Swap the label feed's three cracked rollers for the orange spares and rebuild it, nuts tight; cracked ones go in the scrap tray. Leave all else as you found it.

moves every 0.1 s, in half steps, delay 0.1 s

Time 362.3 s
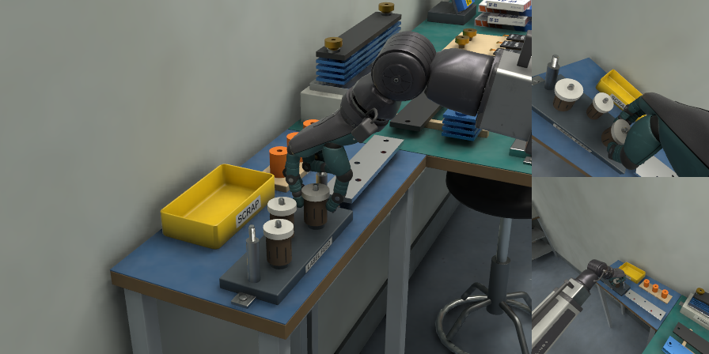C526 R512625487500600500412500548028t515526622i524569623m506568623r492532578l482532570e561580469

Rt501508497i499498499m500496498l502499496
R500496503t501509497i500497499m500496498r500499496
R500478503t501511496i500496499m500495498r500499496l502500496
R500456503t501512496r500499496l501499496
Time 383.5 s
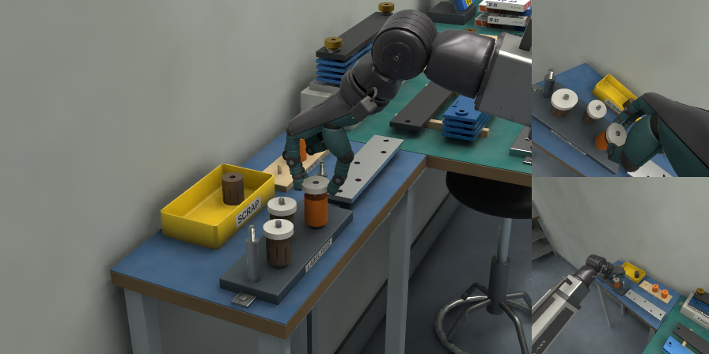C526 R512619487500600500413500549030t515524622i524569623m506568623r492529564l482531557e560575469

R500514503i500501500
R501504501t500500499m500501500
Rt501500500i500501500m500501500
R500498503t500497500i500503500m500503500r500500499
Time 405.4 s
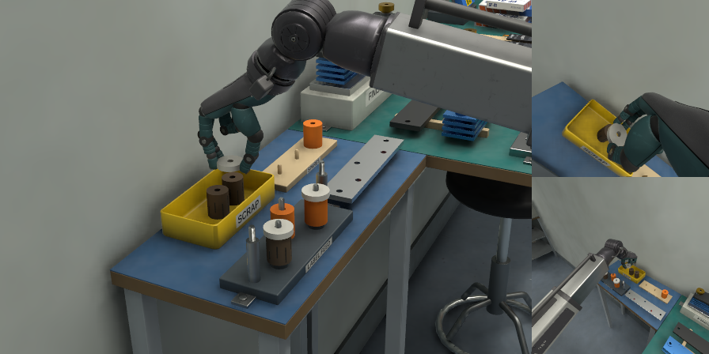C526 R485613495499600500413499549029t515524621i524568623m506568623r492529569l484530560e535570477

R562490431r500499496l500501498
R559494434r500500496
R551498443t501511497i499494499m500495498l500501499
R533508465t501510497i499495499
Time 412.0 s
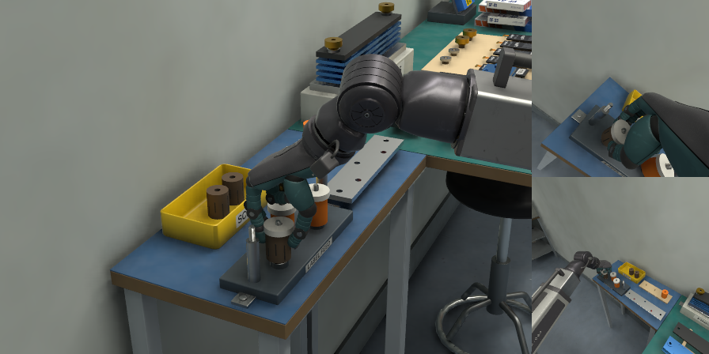C526 R499621464500600500413500549025t515527622i523567623m506566623r492530573l483531564e549577450

R501436501t500506498r500499496l501499496
R500440503t500510497i499495499m500496498r500499496l500500497
R497454503t501515496i499492499m500493498r500499496l500500498
R491468511t501517494i499491498m500491497r500499496l500500498
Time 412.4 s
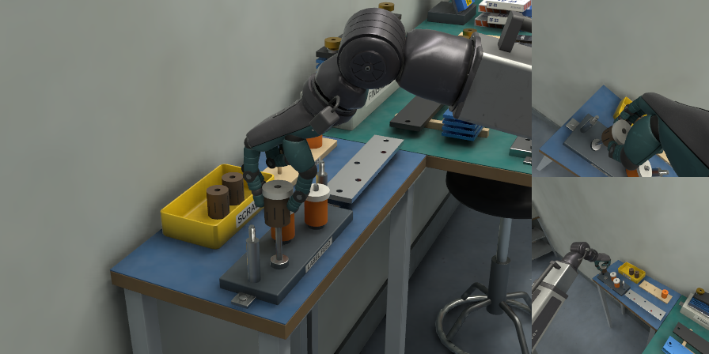C526 R498609464500600500413500549024t515527621i524567623m506566622r492529568l483531560e548567451

R482476522t502519494i499490498m499490497r500500496l500500498
R468488539t501518494m499491497
R451508557t501517494r500500497
R439522570t501516495i499491498m500492497r500500497
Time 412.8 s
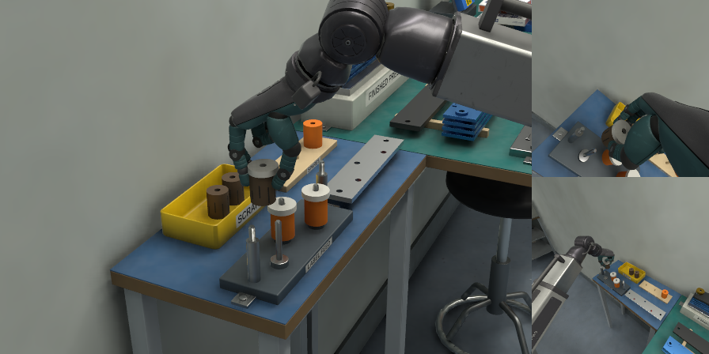C526 R491607472500600500413500549023t515528621i524567623m506565622r492529565l483531557e541564458

R433528576t501515495i499492498m500493497l501501500
R435530574t501514496
R436532573t501513496i499493499m500494498
R448530559
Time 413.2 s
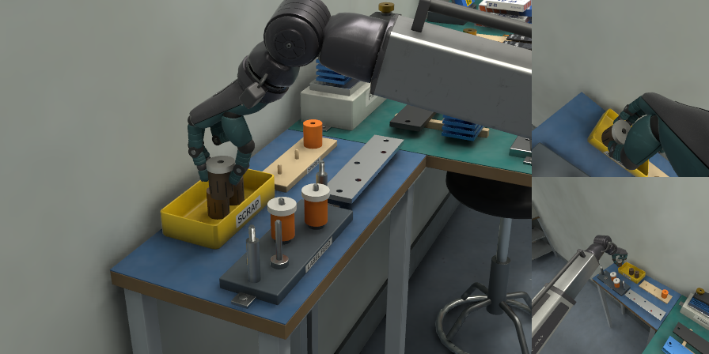C526 R475614489500600500413501549024t515528621i524567623m506566622r493529564l483531557e526569471

R467528541t501514496
R485522522t501513496
R495516510t500508498i499495499m500496499
R498508504t500505499i499497499m500497499
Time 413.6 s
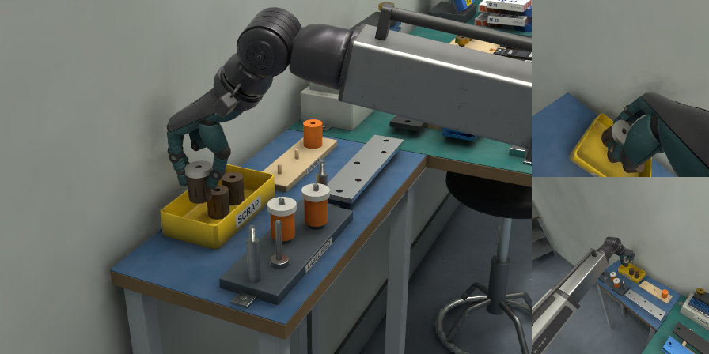C526 R472618493500600500413500549024t515528621i524567623m506566623r493529564l483531557e521574476

R500502503t500504499m500498499r499501499l500500502
Rt500504499r499501500
R501500501t500506498m500497499l501500503
Rt501511497i499495499m500495498l501500502
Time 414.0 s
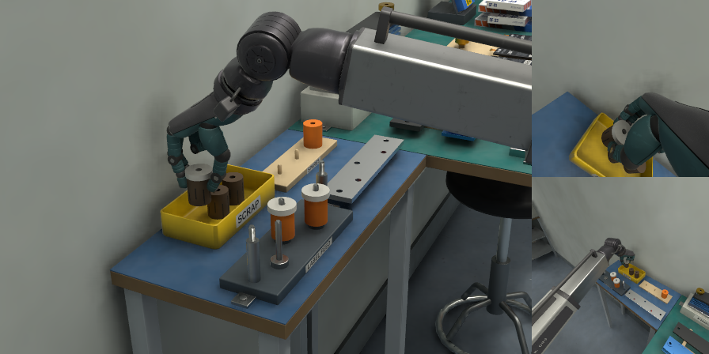C526 R472619493500600500413500549025t515526622i523567623m506566622r492529565l483531558e521574476

Rt501512496i499494499r500500498l501500500
Rt501513497i499493499m500494498
Rt501513496m500493498
Ri499492498l501500500
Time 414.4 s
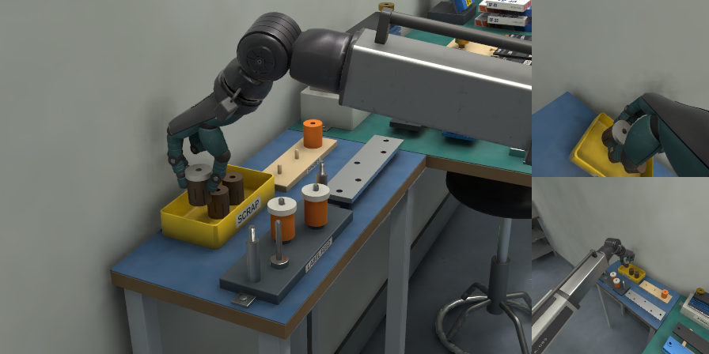C526 R472619493500600500413500549024t515528621i523567623m506566622r492529564l483531557e521574476

Rt500510497i499493498m500494498
R501510501t500509498i500494499m500495499
R501524501t500510497
R500536503t501511497i499494499m500495498
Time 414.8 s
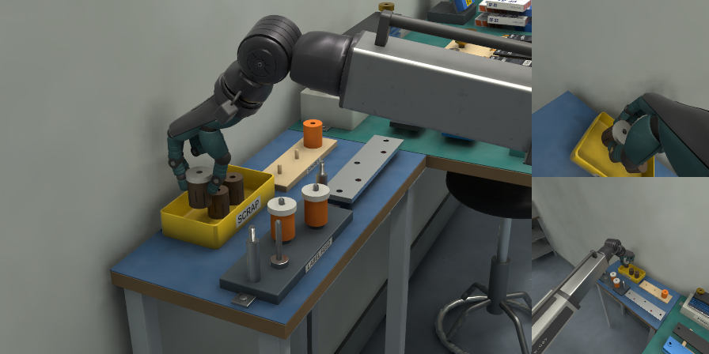C526 R472622493500600500413500549024t515527622i524567623m506566623r492529564l483531557e522576476

R501542504t501509497i499495499m500496498
R503536503t501508498i499496499
R501524501t500507498m500497499
R500514500t500508498
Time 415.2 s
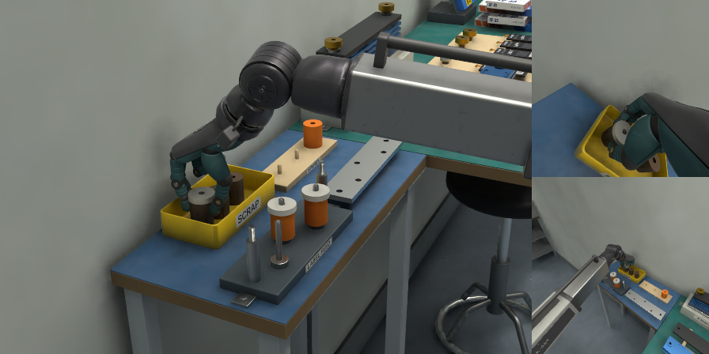C526 R472629493500600500413500549024t515527621i523567623m506566622r492529564l483531557e522583476

Rt501510497i499494499m500495498
Rt501511497
hold
Rt501510498m500496499
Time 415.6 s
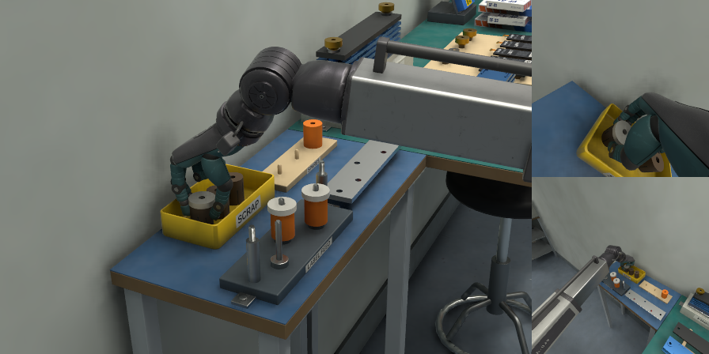C526 R472630493500600500413500549024t515527622i523567623m506565622r492529564l483531557e522583476

Rt500504499i500498500m500498500r500500499
R500500503499498499500t500499500i500501500m500501500r500499500l501500500
Rr499500500l499500500
R501500501500500500500i500501500r500501500l500500501
Rt500499500i500501500m500501500r500501500l501500500
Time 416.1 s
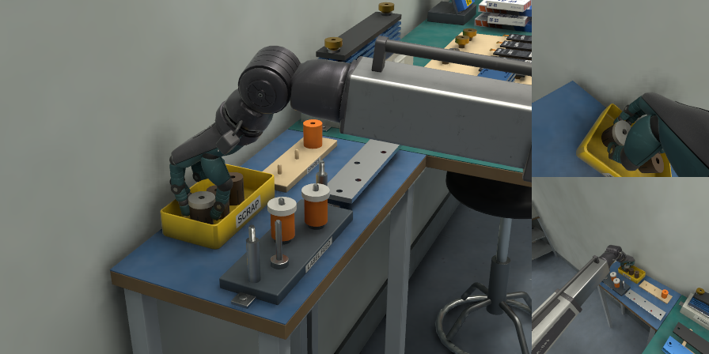C526 R472630493500600500412500548027t515525622i523568623m506567622r492529565l482531557e521583477

Rt500498500i500502500m500502500l501500500
R500484503t500494500i500505500m500507500r500500502l500500502
R500464503t500492500i500508500m500510500r499501504l499501505
R501458501t500494500i500507500r499501509l500501506
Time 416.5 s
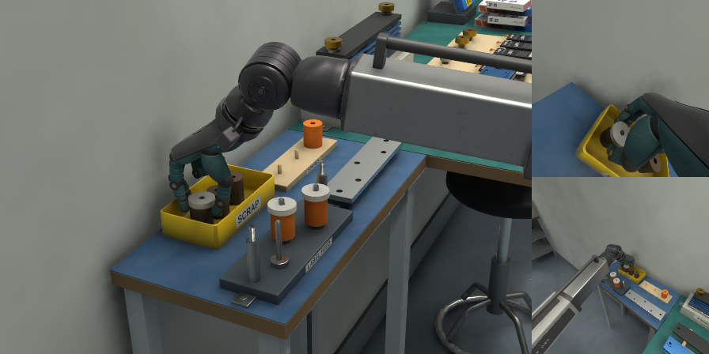C526 R472626493500600500412500548038t515520622i523573623m506573622r492530567l482531559e521580477

R501462501l500501509
R506464513r500500503l500500505
R515466526r500501504l500500503
R531474547l500501502
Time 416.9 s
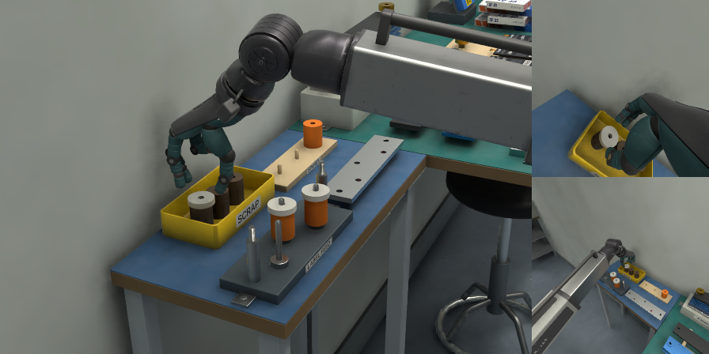C526 R473618496500600500412500548045t515517622i523577623m506578622r492531574l482532566e523573479

R548486569l500501502
R556496584r500500502l500501504
R557500588l500500503
R560500588
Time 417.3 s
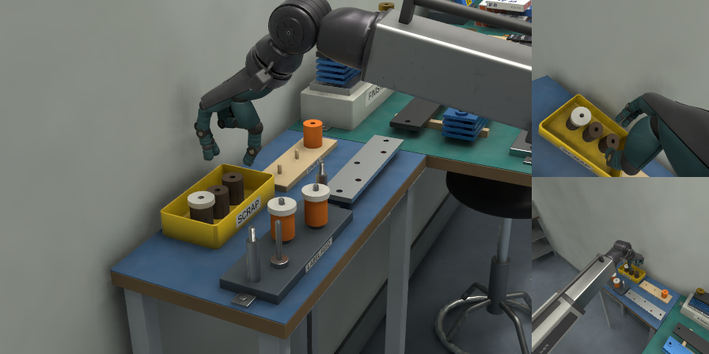C526 R487616515500600500412500548046t515517622i523578623m506578622r492531578l482532570e533572493

R561498590
R560498588
R559498590
R559498590
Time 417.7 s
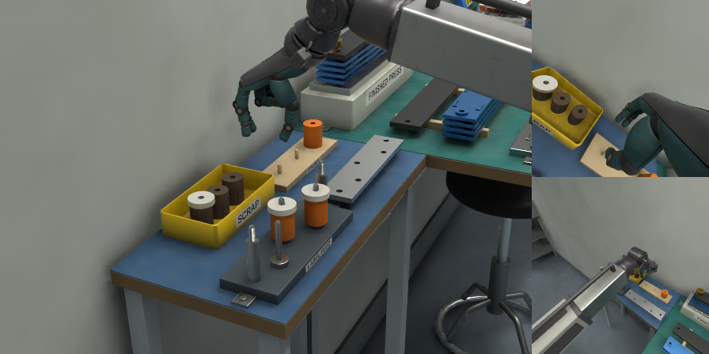C526 R498616532500600500412500548046t515517622i523578623m506578622r492531578l482532570e545572510

R561500590
R559502587
R553504581
R542512562500502500500
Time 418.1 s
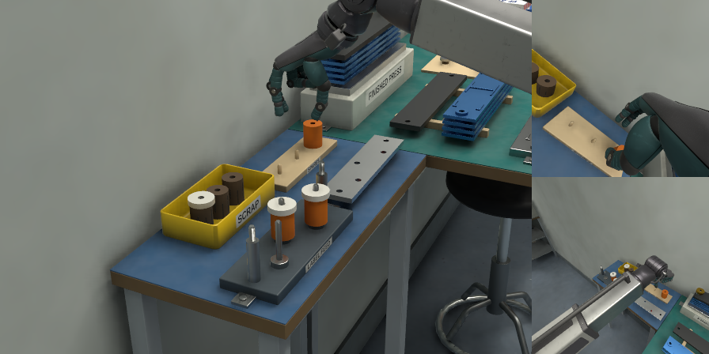C526 R512617553500600500412500548046t515517622i523578623m506578622r492531578l482532570e555572526

R525522537
R513522521
R504514507
R501508501
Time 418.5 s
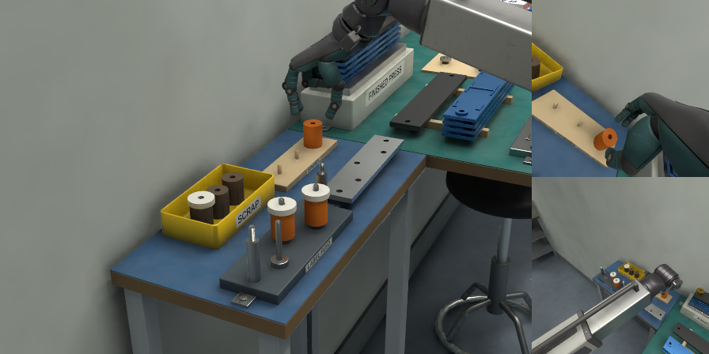C526 R514620557500600500413500548046t515517622i523578623m506578622r492531578l482532570e558575530

hold
R500502500
hold
hold
R500512500
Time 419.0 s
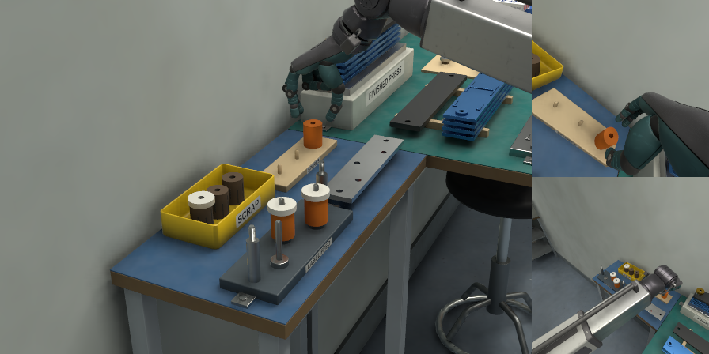C526 R514621557500600500413500549046t515517622i523578623m506578622r492531578l482532570e558576530

R497526497
R499526499
R500520500
R500514500
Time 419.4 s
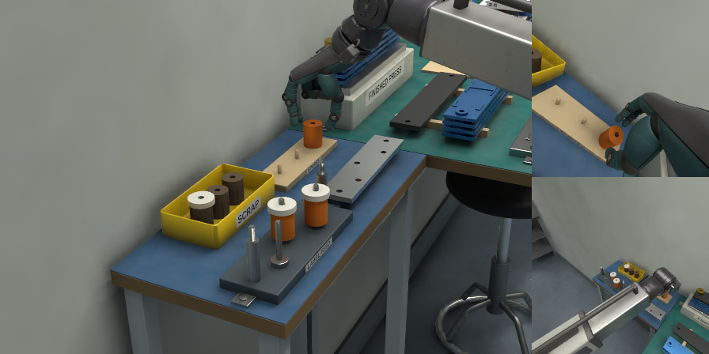C526 R514626556500600500413500549046t515517622i523578623m506578622r492531578l482532570e558580530

R500508500
hold
R501502501
hold
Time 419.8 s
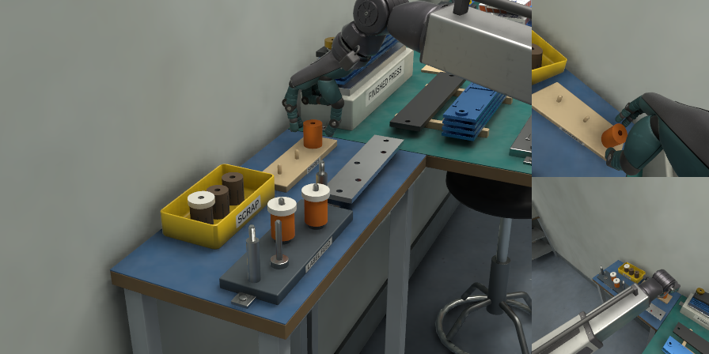C526 R514627556500600500413500549046t515517622i523578623m506578622r492531578l482532570e558581529

hold
hold
Rt500503500i500497500m500497500
Rt500506500i500493500m500494500
Rt500509500i500490500m500491500
